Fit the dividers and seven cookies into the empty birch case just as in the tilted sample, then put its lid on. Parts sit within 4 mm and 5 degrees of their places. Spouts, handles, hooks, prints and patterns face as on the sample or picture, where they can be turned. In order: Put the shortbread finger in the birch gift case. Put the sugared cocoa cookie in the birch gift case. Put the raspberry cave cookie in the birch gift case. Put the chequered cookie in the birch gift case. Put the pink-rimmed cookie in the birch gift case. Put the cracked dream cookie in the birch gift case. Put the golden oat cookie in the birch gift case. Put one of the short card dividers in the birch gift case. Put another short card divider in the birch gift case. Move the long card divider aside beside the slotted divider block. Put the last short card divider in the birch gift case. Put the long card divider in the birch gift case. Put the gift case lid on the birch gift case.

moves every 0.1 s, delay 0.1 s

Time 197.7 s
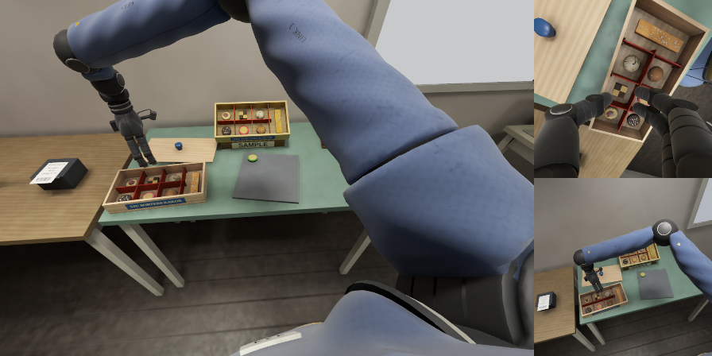C546 R391629397503600494551493414036t500471676i515529678m485528678e490510372

R504503525501482501500
R504503526501482501500t500499501
R504503526502482500500
R504503526502482501500
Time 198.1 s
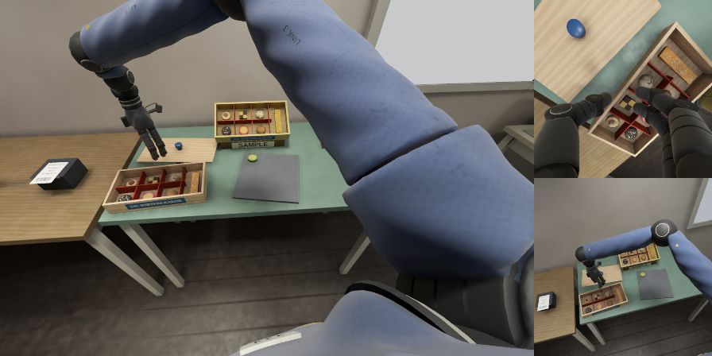C546 R393631409504600496572495431037t500470677i515529678m485529678e488509370

R504503526501482501500
R504504527501482501500e495513502
R504504526501482501500e495519505
R504505526501482501500e497519505
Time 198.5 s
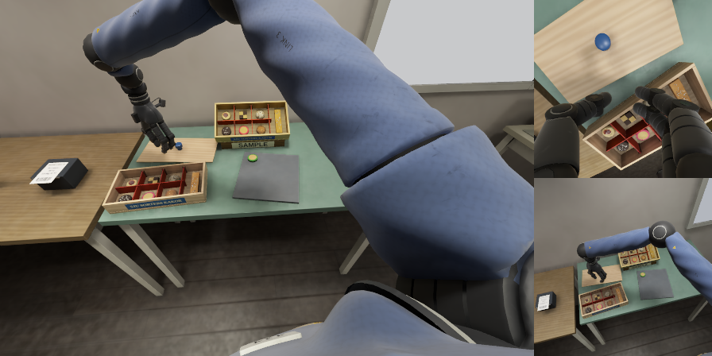C546 R395633420503600498588496452037t500470677i515529678m485529678e487513371

R504504526501482501500e495517503
R504505525501482501500e493517502
R504506525501482501500e493520503
R504506525501482501500e493523503
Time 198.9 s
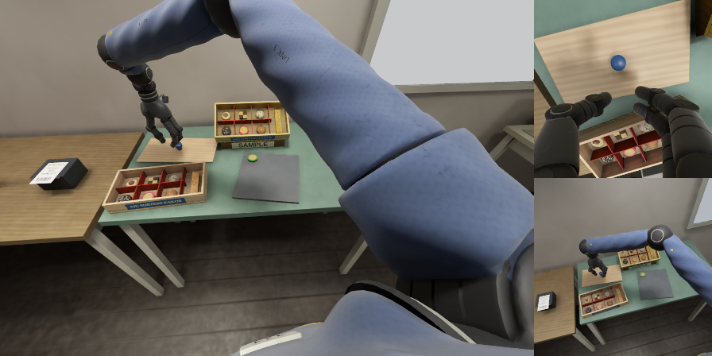C546 R397636432502600499597498477037t500470677i515529678m485529678e486518373

R504507525501482501500e493525503
R504509522501483501500
R503507518501486501500
R501504509500492500500e492514498
